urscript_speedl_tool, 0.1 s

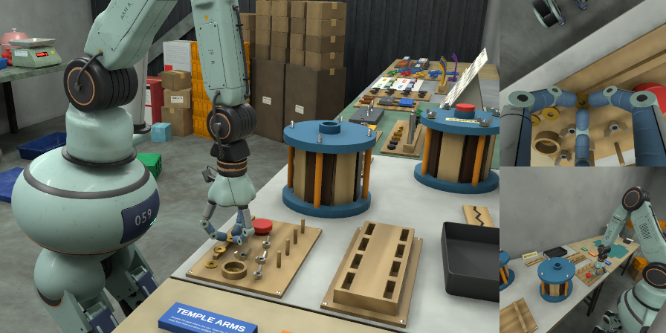R -35 496 945, -1 100 0, 99 1 13, 17, tips 0 -17 133, 15 8 133, -14 8 134. Base. Camera 516, 0 33 94, 100 0 0

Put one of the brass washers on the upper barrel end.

speedl(in_tool([0.000, 0.000, -0.073, 0.00, 0.00, 0.00]), a=5)
rq_move(250)
set_thumb([0.000, 0.014, -0.012])
set_index([-0.015, -0.005, -0.016])
set_middle([0.015, -0.011, -0.015])
set_base([0.000, 0.000, 0.00])
